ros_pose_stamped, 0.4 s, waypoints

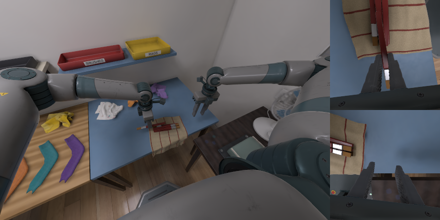R 447 -389 111, 1 7 -100, -13 -99 -7, 46. L 505 -88 76, 0 0 -100, -99 13 0, 13. Base. Head -23 49. Camera 127 -32 649, 60 -25 -76, -38 -92 0
right_pose: {position: {x: 0.4469, y: -0.3894, z: 0.1113}, orientation: {x: -0.997, y: 0.066, z: -0.003, w: 0.037}}
right_gripper: {position: 0.0459}
left_pose: {position: {x: 0.5047, y: -0.0880, z: 0.0760}, orientation: {x: 0.661, y: -0.750, z: -0.002, w: 0.001}}
left_gripper: {position: 0.0134}
base: {forward: 0.0000, left: 0.0000, turn_left: 0.000}
head: {pan: -0.395, tilt: 0.858}

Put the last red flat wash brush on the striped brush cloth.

right_pose: {position: {x: 0.4471, y: -0.3897, z: 0.1114}, orientation: {x: -0.997, y: 0.066, z: -0.003, w: 0.038}}
left_pose: {position: {x: 0.5060, y: -0.1772, z: 0.0654}, orientation: {x: 0.637, y: -0.771, z: 0.001, w: 0.000}}
left_gripper: {position: 0.0092}
